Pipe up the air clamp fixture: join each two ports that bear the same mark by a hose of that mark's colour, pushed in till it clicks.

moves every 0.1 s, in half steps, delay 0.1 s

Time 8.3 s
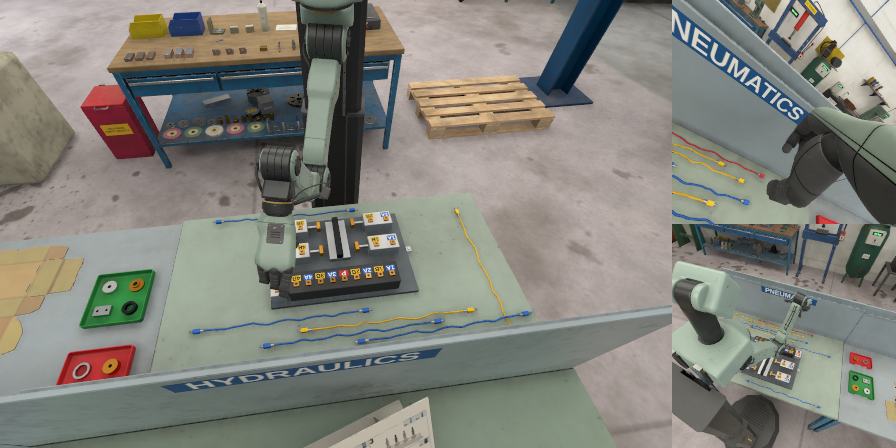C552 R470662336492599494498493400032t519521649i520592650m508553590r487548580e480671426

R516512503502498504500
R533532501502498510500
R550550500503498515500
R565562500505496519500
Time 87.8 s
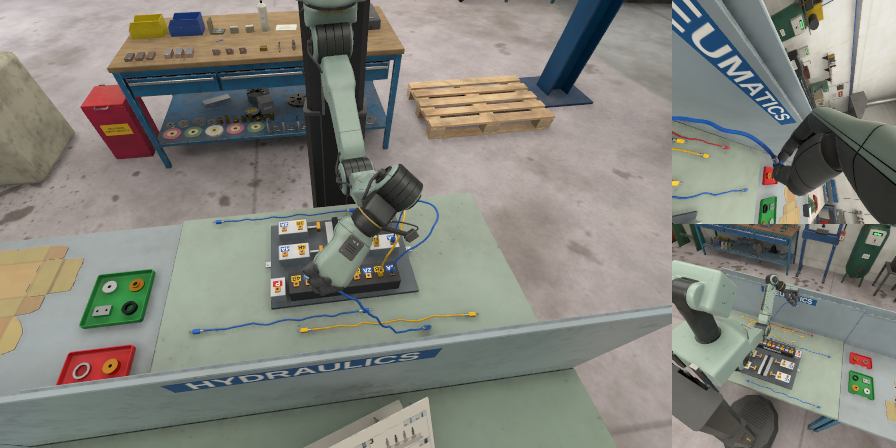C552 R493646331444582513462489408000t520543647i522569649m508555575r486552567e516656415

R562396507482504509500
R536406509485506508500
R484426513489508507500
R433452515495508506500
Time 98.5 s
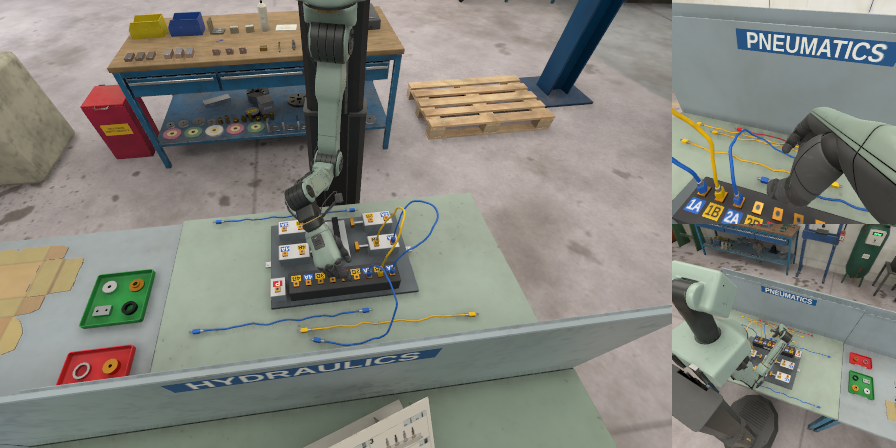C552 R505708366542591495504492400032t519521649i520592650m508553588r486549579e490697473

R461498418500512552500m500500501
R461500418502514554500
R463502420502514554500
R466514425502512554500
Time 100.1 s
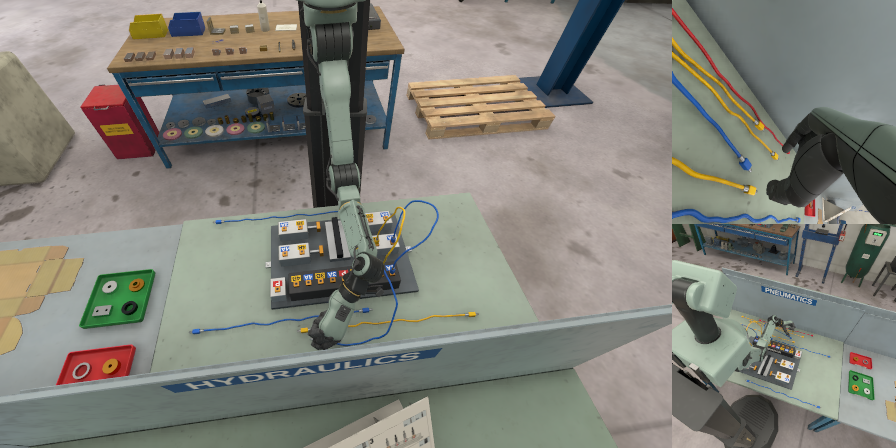C552 R485736331440580506485496401033t519521649i520592650m508552589r486549579e504684442

hold
R502528501t500503500i500499500
R503554503t500506500i500495500
R505562504498498499500t500509500i500492500
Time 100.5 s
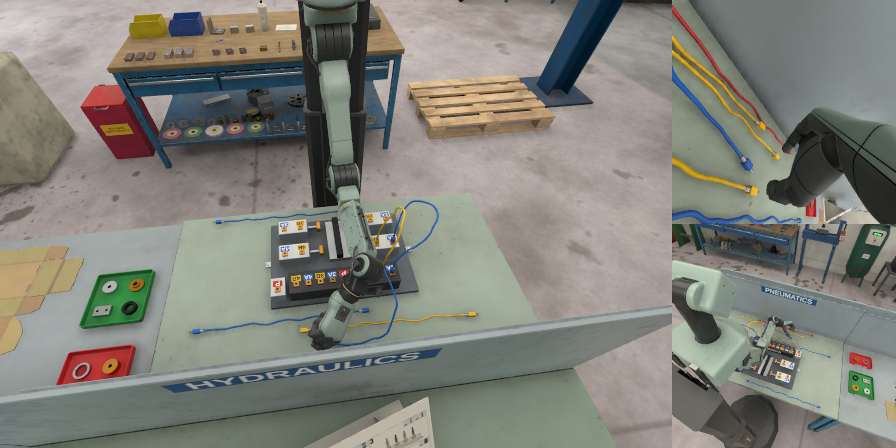C552 R485740331440580507485497401031t519522649i520592650m508552589r486549579e505684442

R504554501t500511500i500490501
R502544501t500511500i501489501
R502532501t500510500i501489500
R502522501t500510500i501489500
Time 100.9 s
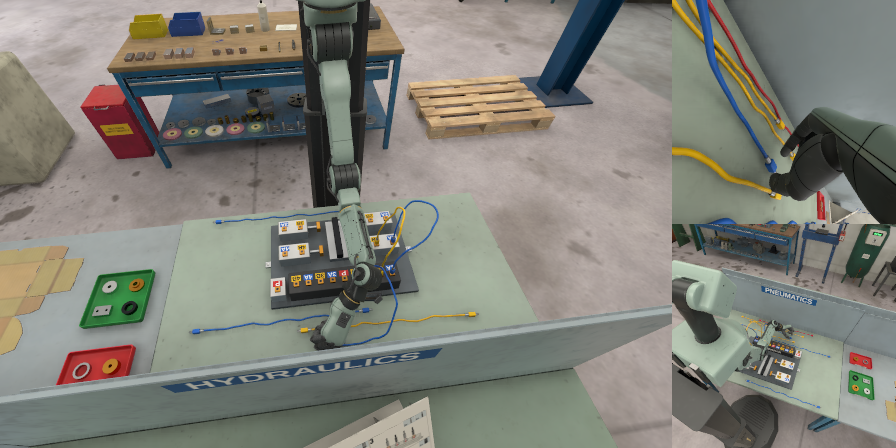C552 R486751331440580506485496401013t520535649i521580651m508552589r486549579e505683441

R500512500t500503500
R500506500t500504500i501494500
Rt500506498i501492497
Rt502519493i503480492m500500497r500500497
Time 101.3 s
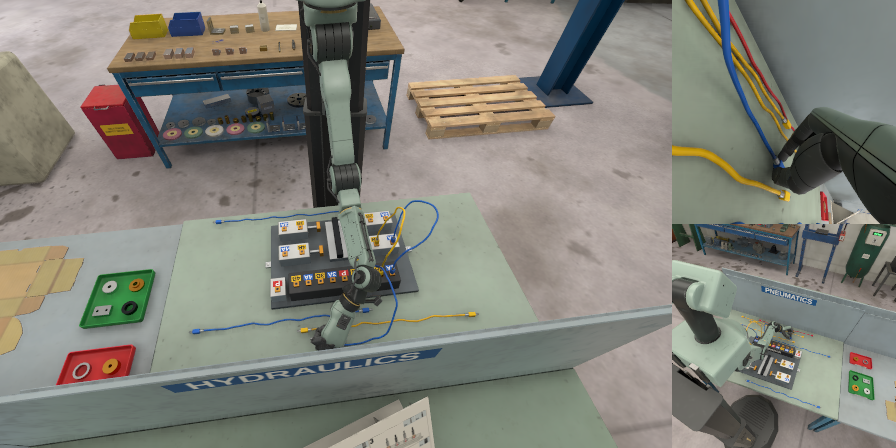C552 R486754331441580505485496401002t519541649i521571651m508552589r486549579e505682440

Rt504528488i505472487m500500496
Rt503524491i504476490r500500496
Rt504524491m500500496r500500497
Rt504523491m500500496r500500497
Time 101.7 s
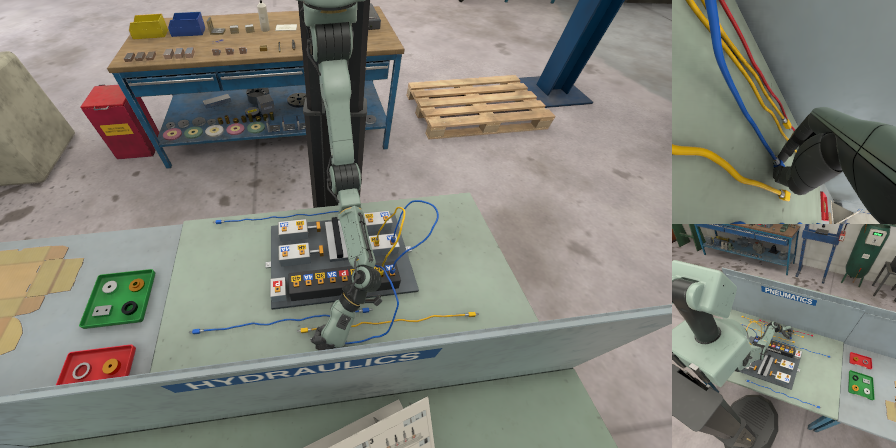C552 R486754331441580505486496401000t519543648i521569650m508553586r486549576e505682440

Rt503516495i503484494m500500496r500500497
Rt502512497i502488496m500500496r500501497
Rm500500496r500501497
R500498500t503514495i502486495r500501497
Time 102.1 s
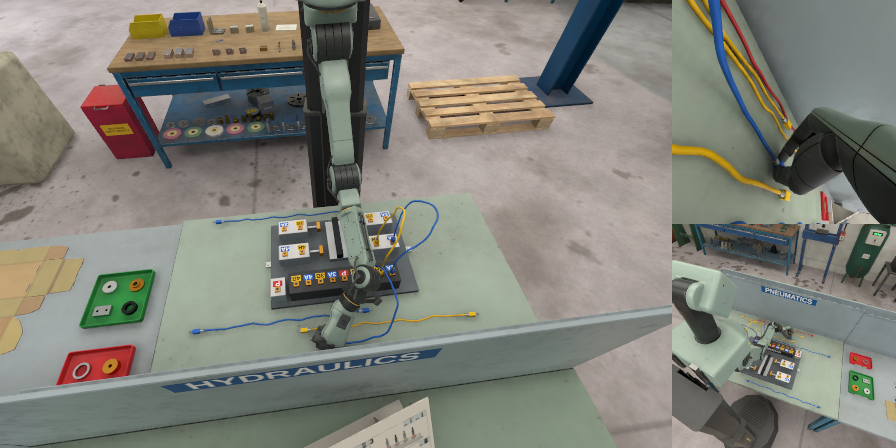C552 R486754332441580505486496401000t519542648i522570650m508553580r486549572e505682440

R500482500t503518493i503482493m500500497r500501497
R497460500500498497500t503517494i503484494m500501497r500501497
R499440504501498493500r500501498
R498428509501496490500i503483494r500501499
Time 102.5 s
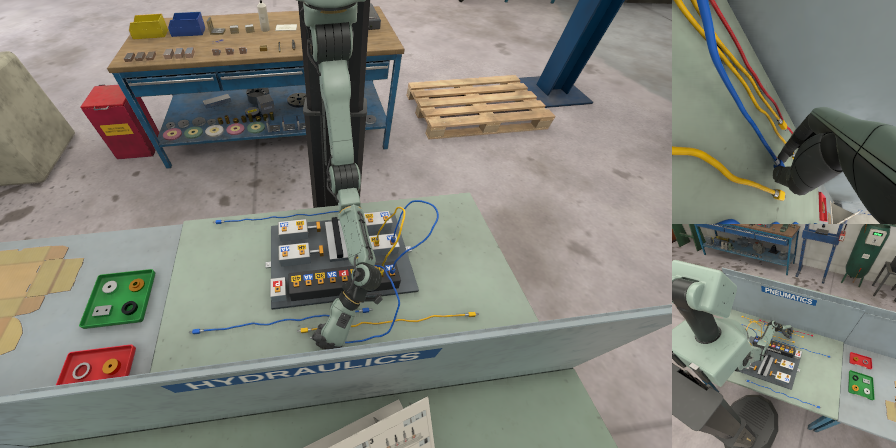C552 R486748332442581505486496401000t519543648i522570650m508554576r486551568e504685444

R497422513499494486500t503521492i503479491
R496422517500492482500t504525490i504475489
R496420520501492480500t505530488i506471487
R495416527502492478500t506533485i506468484
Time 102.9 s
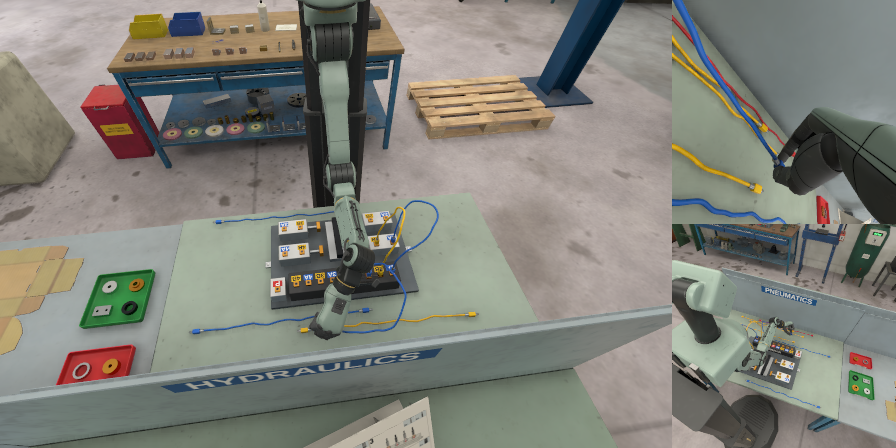C552 R486731335452588501491497400000t519543648i524569650m508554576r486551567e500689450

R495414537502490476500t507536483i505464481
R493436562502490473500
R491466589503490471500
R491486604503490471500
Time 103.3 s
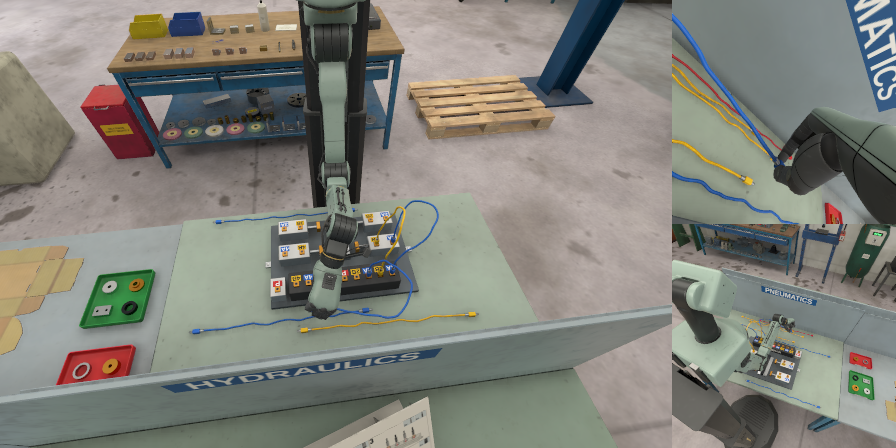C552 R486716346470595498499498400000t518544648i522569650m508554576r486551567e495693459

R491496607505490473500
R493500599505490475500
R493502583505492478500
R496504561504494483500
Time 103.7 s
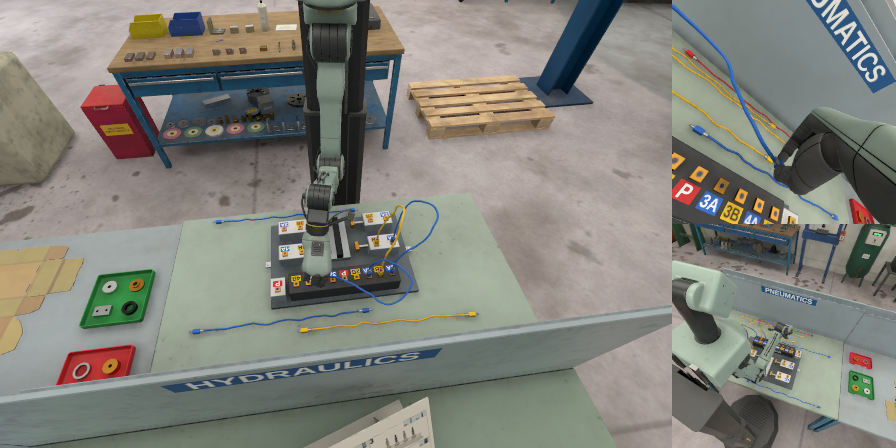C552 R485714368489599498507499400000t518544648i522569650m508554576r486551567e492698476

R498504543505496488500
R498502524t508534484i507466483
R498500506503500497500t507528488i505472487m500501499r500501499
Rt506521493i504479492m500501498r500501498
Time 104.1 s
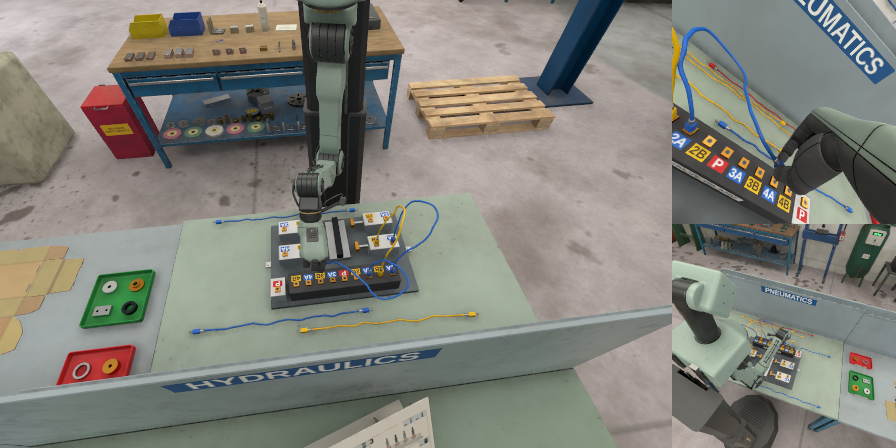C552 R485715377496600499510500400000t519544648i522569650m508554576r486551567e491699481

Rt505515495i502484494
Rm500499500r499500500
Rr500500501
hold
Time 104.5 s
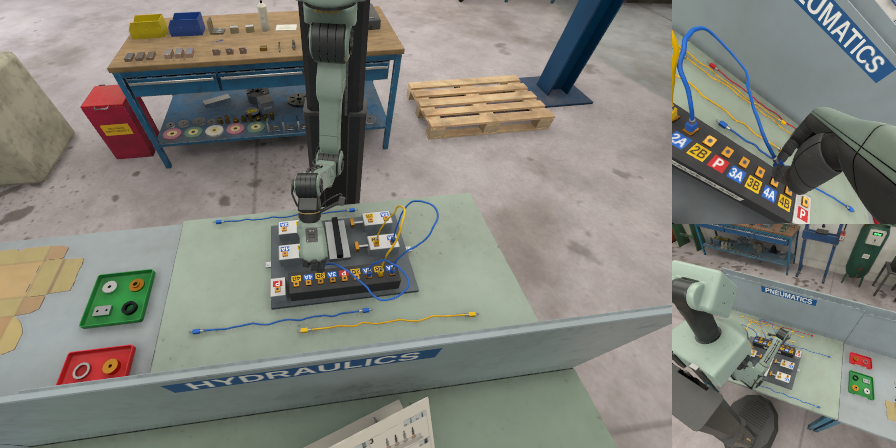C552 R485715376496600500510500400000t521543648i521570650m508555574r486552566e491699480

B498500500
B490500500
Rt501516495m500500501 B476500501
B463500506
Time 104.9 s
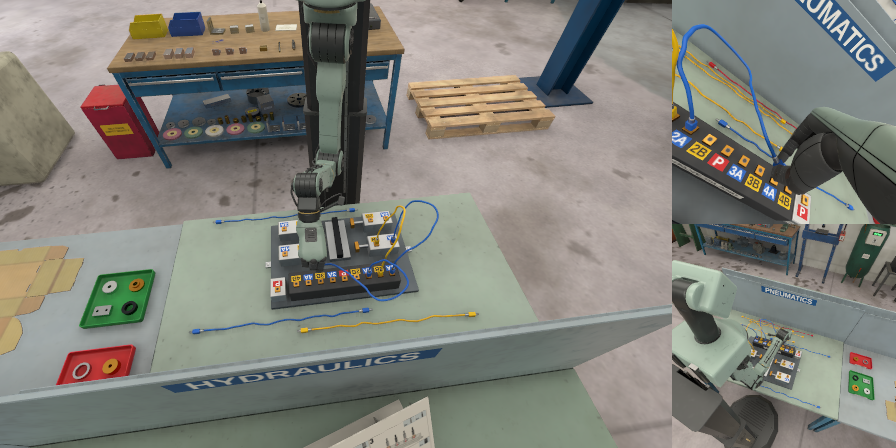C552 R483715379496600501508501400000t522543648i521570650m508554575r486552567e491699485

B456499509
B455499509
B459499508
B468499507
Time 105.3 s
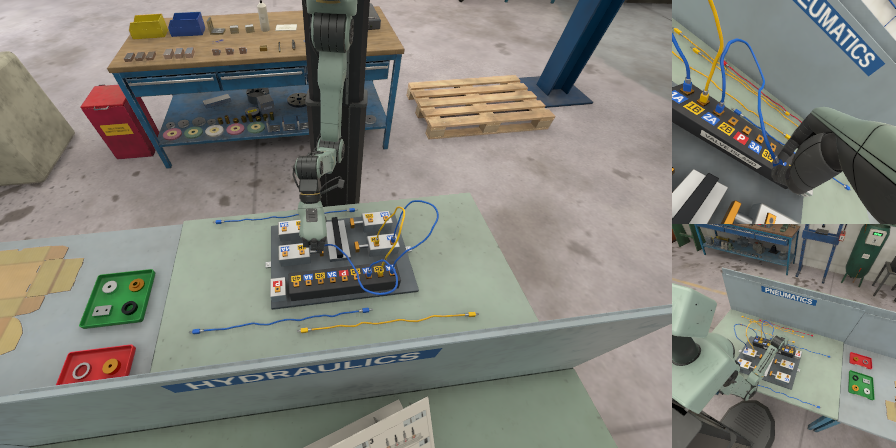C552 R484714400496600500508500400000t521543648i521570650m508554575r486552567e492699505

B481498506
Rt500516495
hold
hold
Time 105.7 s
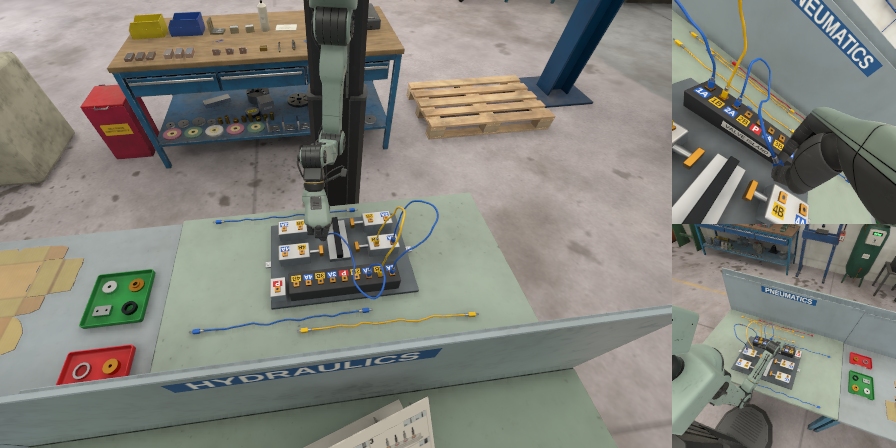C552 R487714406496600499510500400000t521543648i521570650m508554575r486552567e493699509

hold
hold
hold
hold
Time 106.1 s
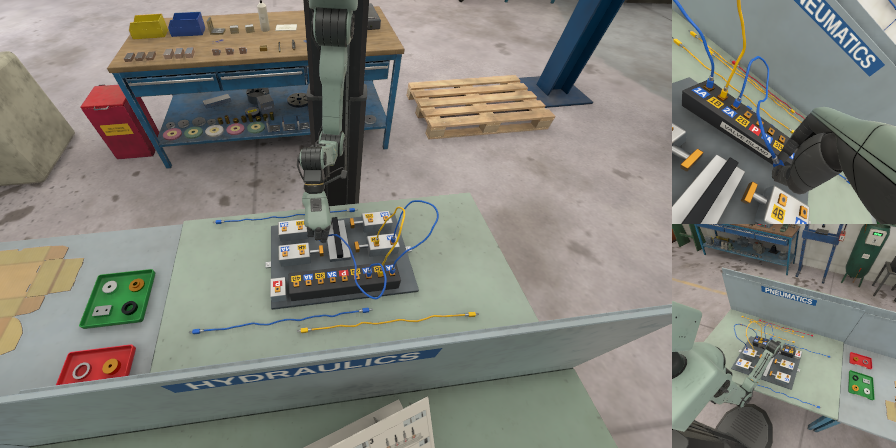C552 R486715406496600500510500400000t520543648i521570650m508554575r486552567e493699509

hold
R516500508501496493500 B500500500
R535500521503494484500
R551500532503490474500
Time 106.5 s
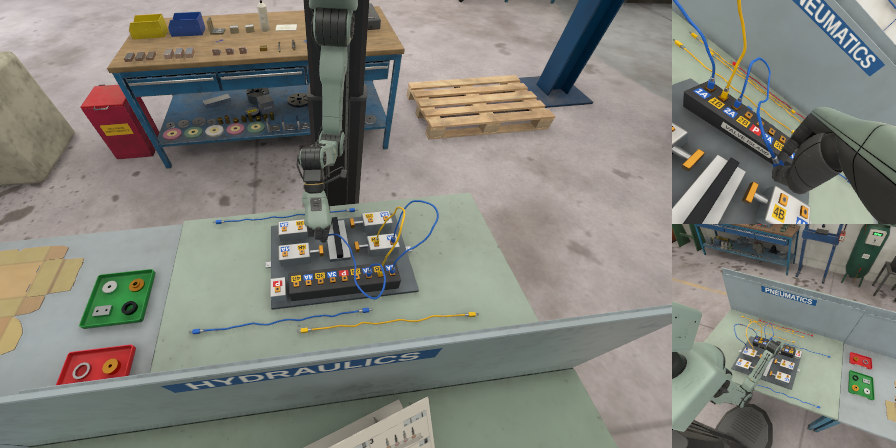C552 R489715407500600501511500401000t520543648i521570650m508554575r486552567e493699511

R568500541505486465500
R580500548506484461500t500518494i503481493r500499501
R584502555509484458500t501522492i504477491
R586502559512484455500t502526489i505474488
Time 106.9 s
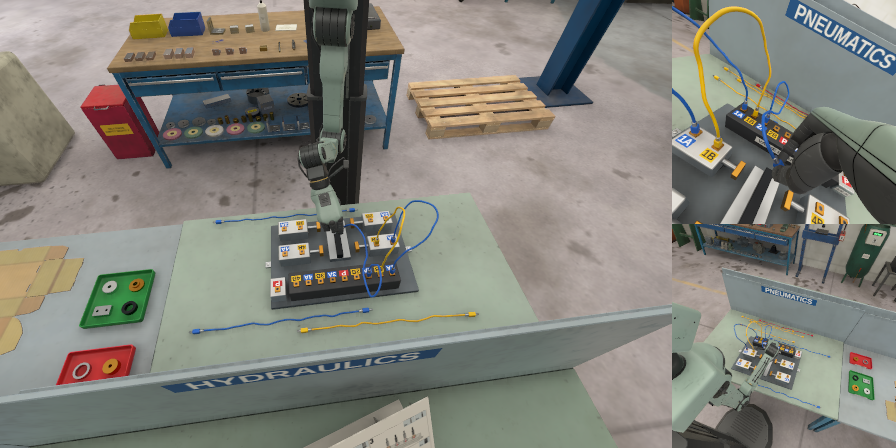C552 R505715417525597506522500402000t520543648i521570650m508554575r486552567e494700518

R585502560513482456500t503529487i506470486
R585504560513482456500t503532485i506467483
R585506560516482456500t504535483i508463481
R585512560517482457500i507463481
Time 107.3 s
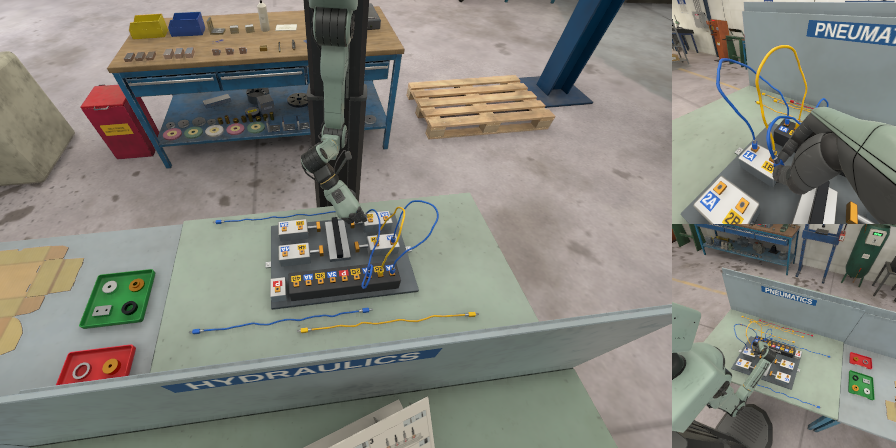C552 R526715431553583520535500406000t520544648i522570650m508554575r486551568e495701526

R583522556516484459500
R567542545514486465500
R546558533512490473500
R523554516507496485500
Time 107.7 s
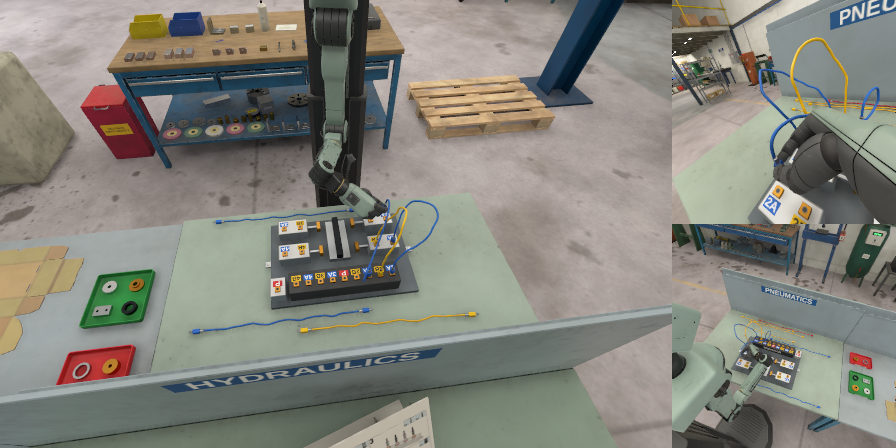C552 R543721442569562536546500411000t519544647i522570650m508554575r486551568e496700532

R509542505
R502524501
R499508502500500500500t504528488i505469485r500501499
Rt504523491i504474489m500501499
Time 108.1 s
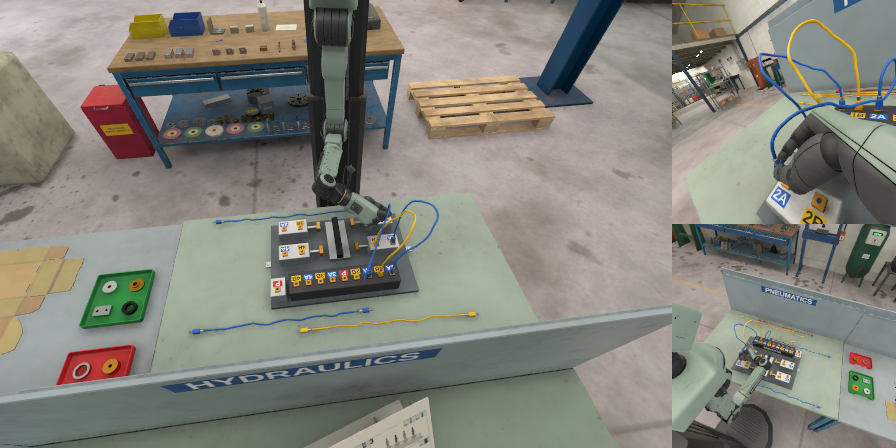C552 R545728444572558538547500412000t519544647i522570650m508554575r486552568e496700533

Rt503515495i502481493
Rt503514495i501483493
hold
Ri503483494m500500501
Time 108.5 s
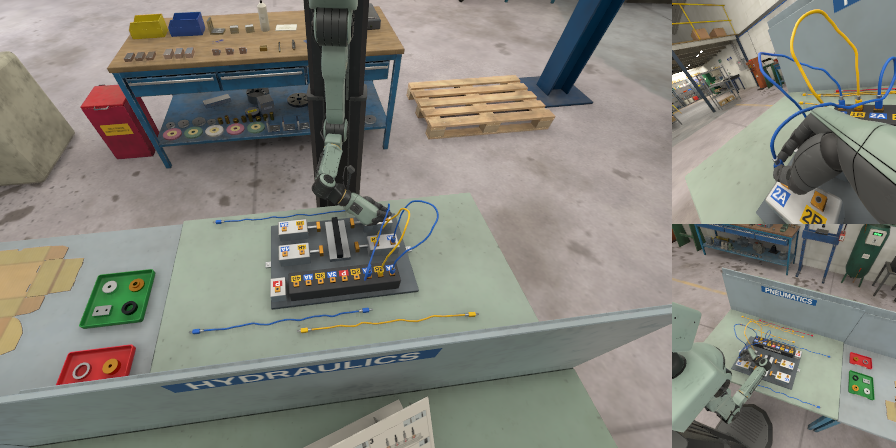C552 R545728444572558538547500412000t519543648i521570650m508555575r486552567e496700533

hold
R499508502499500504500
R497516503498500506500
R497518503
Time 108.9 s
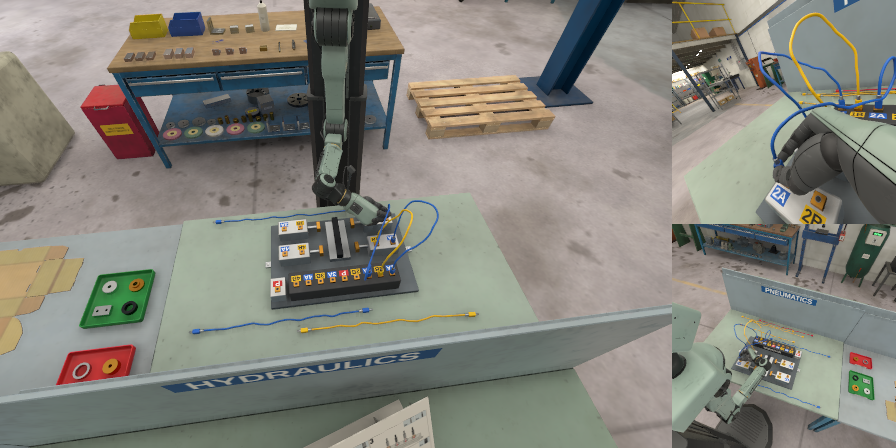C552 R544730444571560538547500412000t519543648i522570650m508555575r486552567e496700534

R499514502
R499514502
R500516503
R500514503t502518494i503481493r500499501
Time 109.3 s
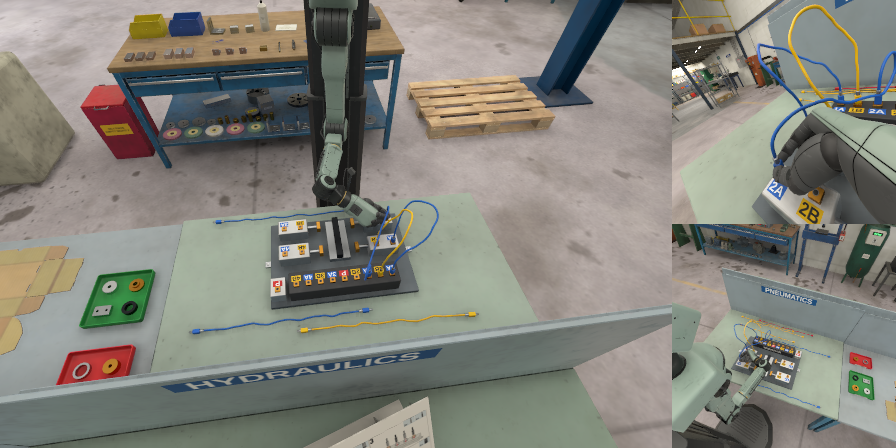C552 R544733444571560537547500412000t520543648i522570650m508555575r486552567e496700534

Rt502521493i504477491
Rt502525490i504473488
Rt502528488i504470486
Rt502531486i503466483
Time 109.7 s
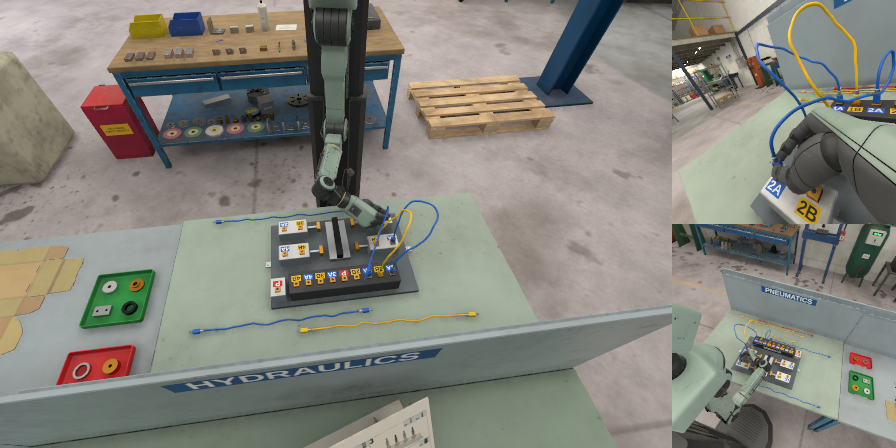C552 R544733444571560537546500411000t522544648i525570650m508555575r486552568e496700534

R503512505t502534484i505463481
R505520509
R503526513
R500524516
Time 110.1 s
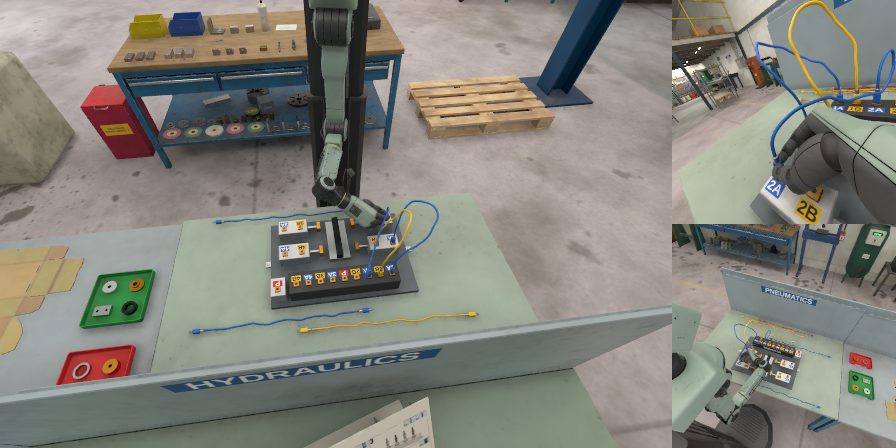C552 R544734444571560537546499411000t521544647i522570650m508555575r486551568e496700534

R504524517
R508526515
R511526512
R508526509
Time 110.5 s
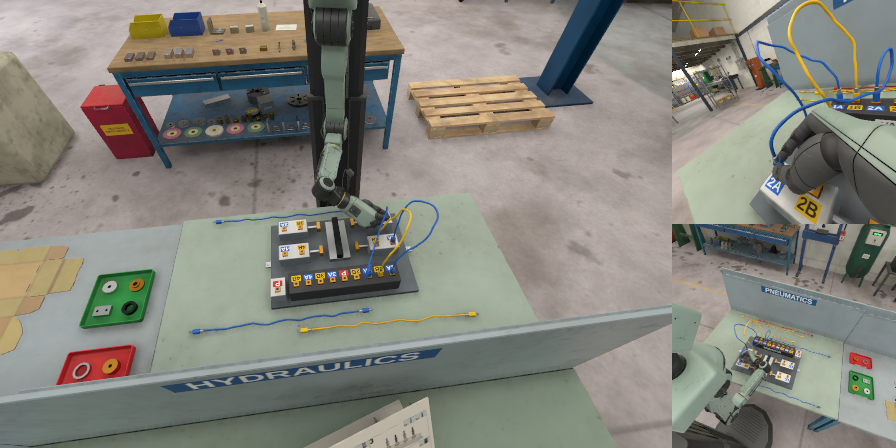C552 R544735445571560536546498411000t521545647i523571650m508555575r486551568e496700535

hold
R501520511
R503522513
R504522514
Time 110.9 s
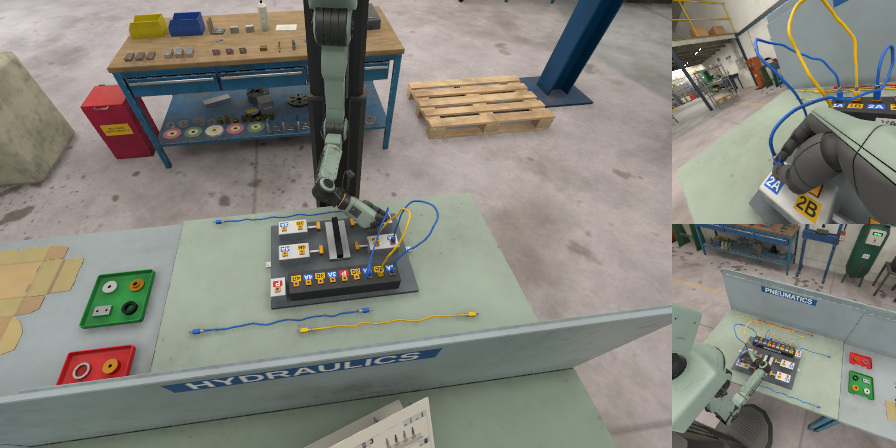C552 R544736445571560536546499411000t522545647i522571650m508555575r486551568e496700535

hold
R506520515
hold
hold
R503510505
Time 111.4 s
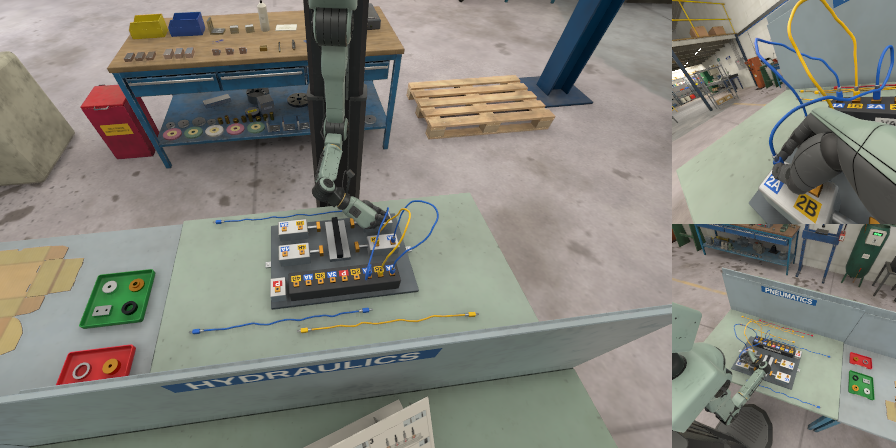C552 R544736445571560536546499411000t522546647i522571650m508555575r486551568e496700535

R502500501
R500498500
R500496500t504534484
hold
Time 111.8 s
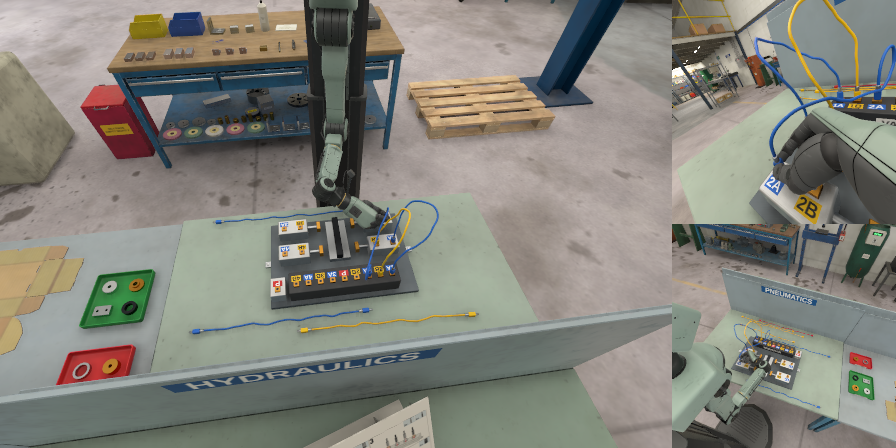C552 R544735445570561537546500411000t520545647i522571650m508555575r486551568e496700534

Rt504531486i506466483
Rt505534484i507462481
hold
Rt503526489i505471487
R499500502t501509497i502490497
Rt500499500i500501500
R497498500
R494494498t500499500
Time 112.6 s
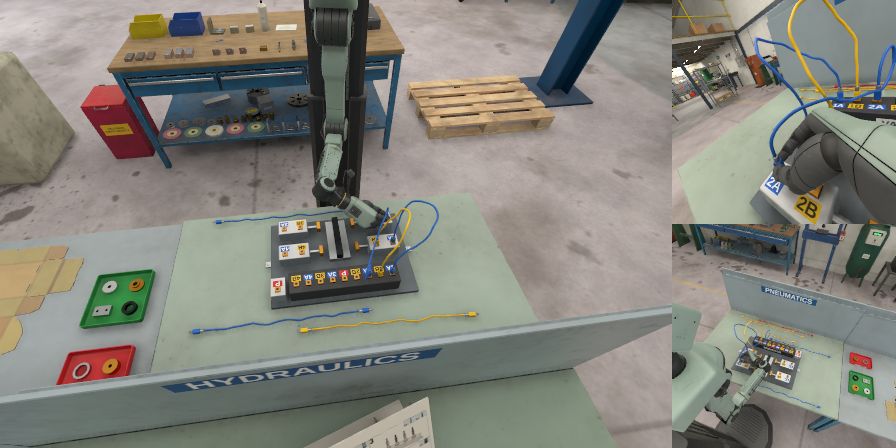C552 R544735445570561537547500412002t520543647i521574651m508555575r486551568e496700534

R488488493t500499500i500499500
R481480489t500497500i500501499
R476472491500500503500t500493500i499506499m500498503r500499503
R475460492499500504500t500489501i499509500m500499504r500498507
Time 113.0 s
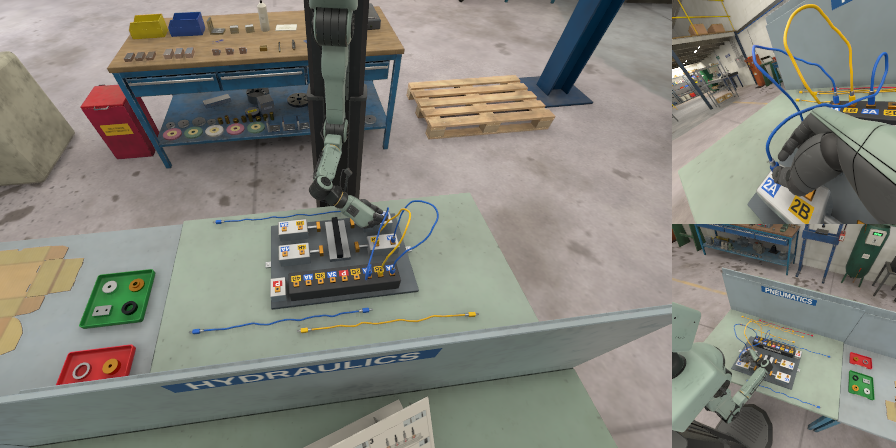C552 R541731443570561537547500411004t520541647i522574650m508555576r486551568e496700532

R471440494495502509500t499487501i498511500m500499509r500497508
R467422493492504516500t500487501i499510500m500500505r500498507
R465410489488506527500t500488501i499510500m500497506r500499505
R461408481485506534500t500492500m500499505
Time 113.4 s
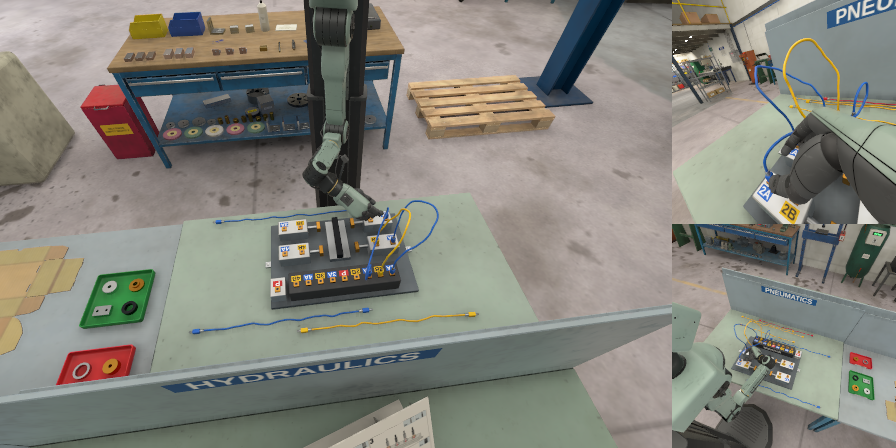C552 R532715441562572530543501410027t520525649i520589650m508552584r486548578e496700530

R451436456483506536500t500496500i500503500m500500505r500500502
R441468430483508536500
R440488413486508535500m500501502
R446498408487506534500
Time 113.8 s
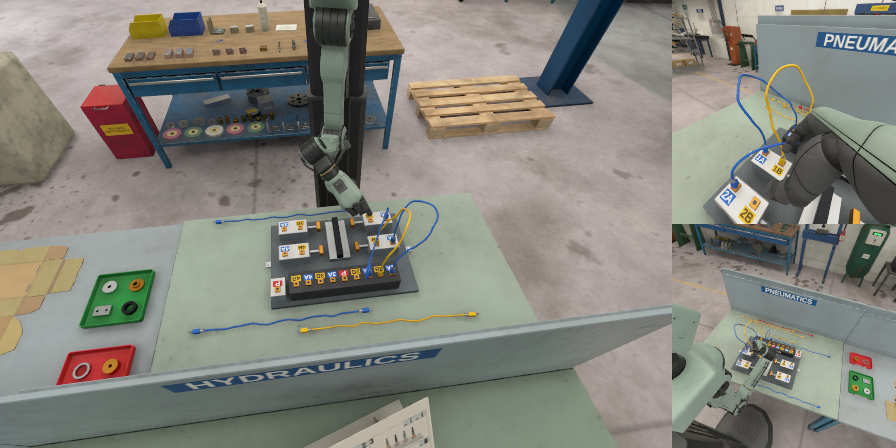C552 R519706427542589517537501407033t519520649i520592650m508552589r486548579e493700516

R450500407487506531500
R452502405487508531500
R454502402488508529500
R459504403490506528500
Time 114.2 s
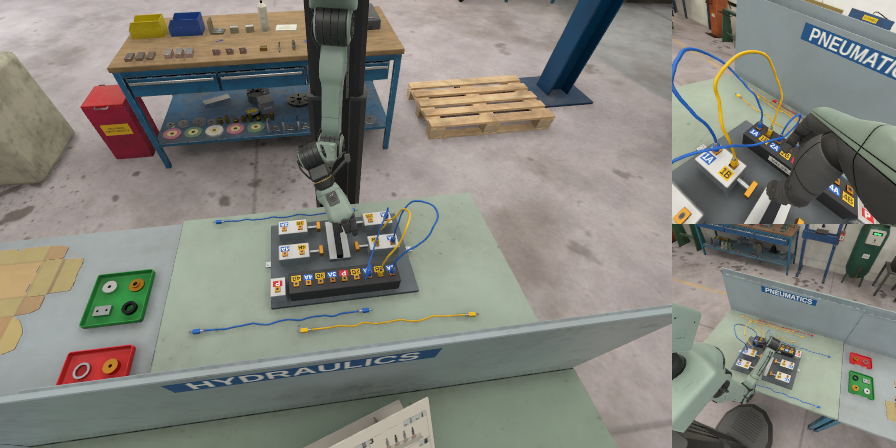C552 R507706405521597508532501405033t519520649i520592650m508553590r486548579e491697500

R465506411491504526500
R472504424492504522500
R480502446492504516500
R487502466494502510500
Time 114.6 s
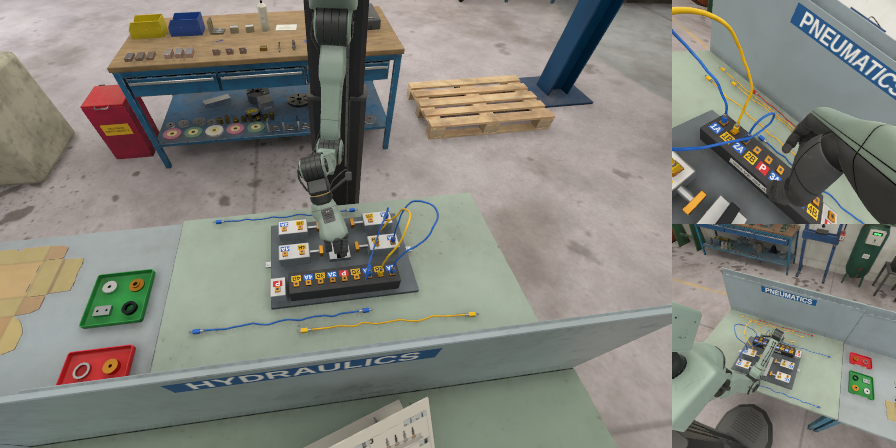C552 R500707390507600503529501404033t519520649i520592650m508553590r486548579e491694490

R494504482
hold
R500500500499500502500
R500500500
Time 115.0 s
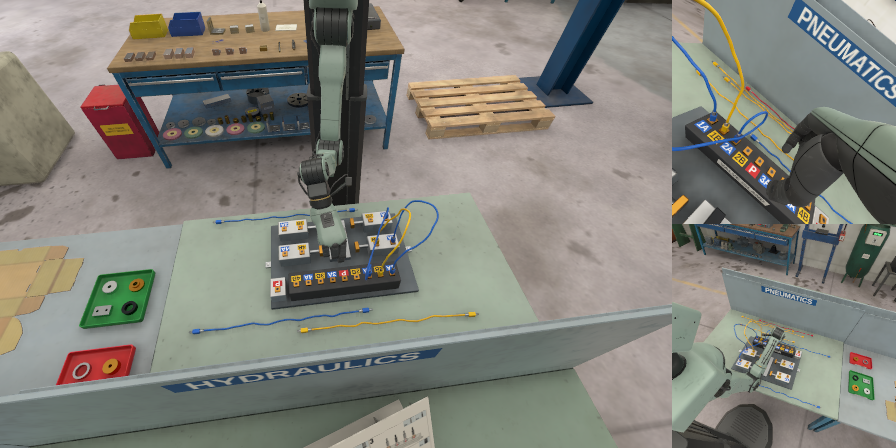C552 R499708386504600501529500404033t519520649i520592650m508553590r486548579e491693487

B501500500
B509500500
B522500501
B532500501
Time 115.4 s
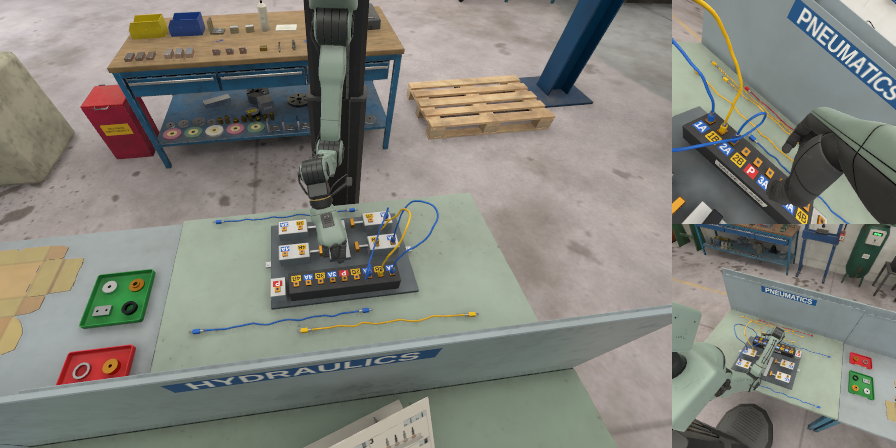C552 R499707384503600501529500404033t519520649i520592650m508553590r486548579e491693486

B532500501
B524500501
hold
hold
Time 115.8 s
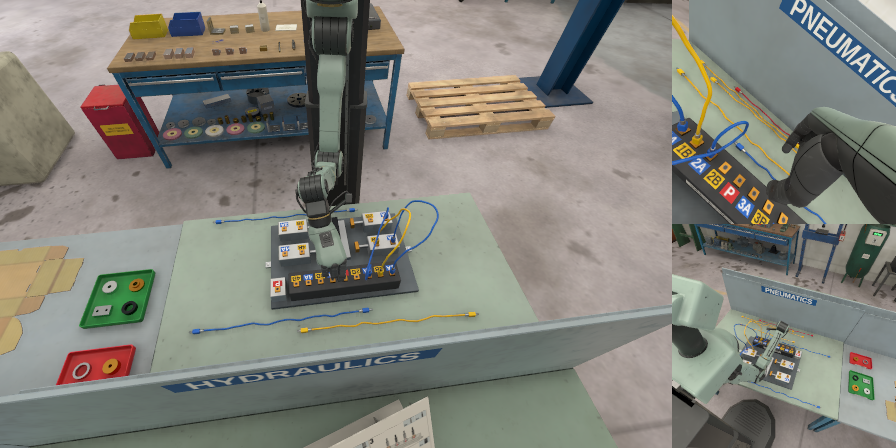C552 R499709370503600502529501404033t519520649i520592650m508553590r486548579e491693473

hold
hold
hold
hold
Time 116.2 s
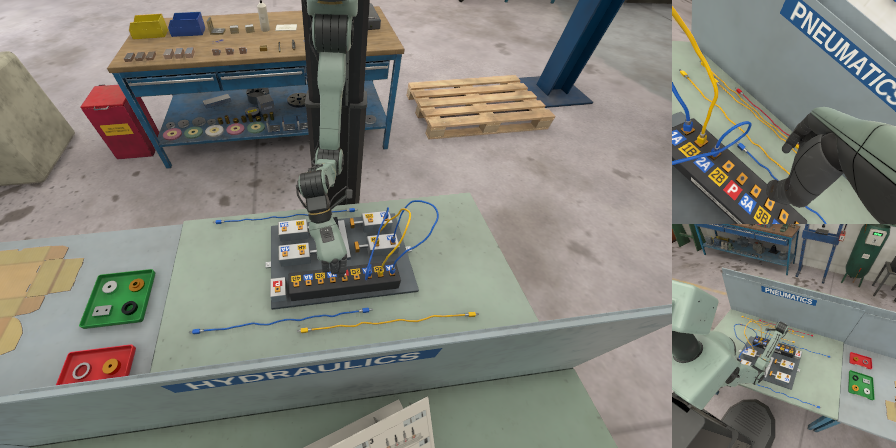C552 R499707372503600501529500404033t519520649i520592650m508553590r486548579e491693473

hold
hold
hold
hold
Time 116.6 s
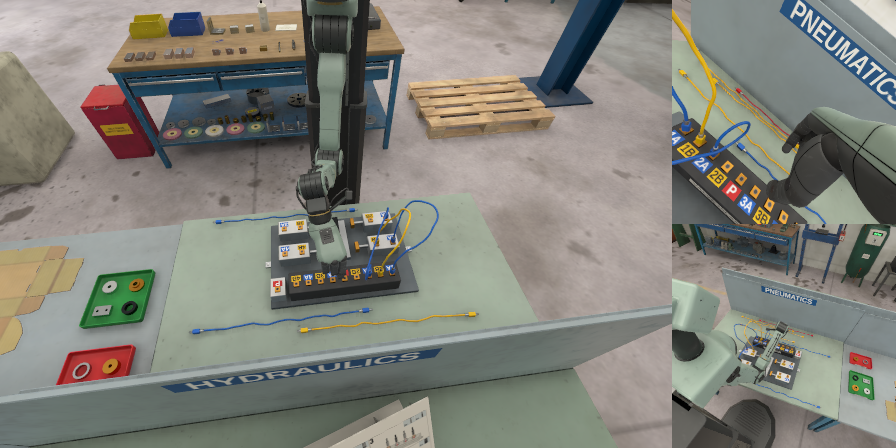C552 R499707372503600501529500404033t519520649i520592650m508553590r486548579e491693473

R487502481498502506500
R473500464496504515500
R458498444492506522500
R448502428490506528500
